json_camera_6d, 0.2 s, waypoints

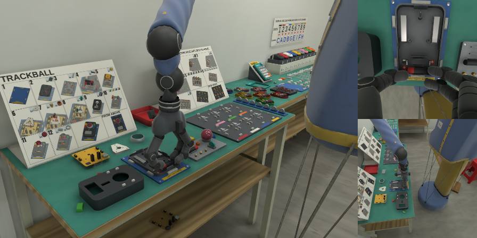R -31 136 880, -3 93 38, 72 -24 65, 37, tips 0 -30 159, 15 32 161, -15 26 159. Camera 483, 3 -92 -38
{"arm": {"position": [-0.031, 0.136, 0.880], "rotation": [-0.694, -0.287, 0.660, 0.719, -0.244, 0.650], "gripper": 0.037, "thumb": [0.000, -0.030, 0.159], "index": [0.015, 0.032, 0.161], "middle": [-0.015, 0.026, 0.159]}}

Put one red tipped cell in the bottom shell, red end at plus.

{"arm": {"position": [-0.032, 0.141, 0.882], "rotation": [-0.694, -0.288, 0.660, 0.719, -0.243, 0.651], "gripper": 0.021, "thumb": [0.000, -0.026, 0.157], "index": [0.015, 0.024, 0.159], "middle": [-0.015, 0.026, 0.159]}}
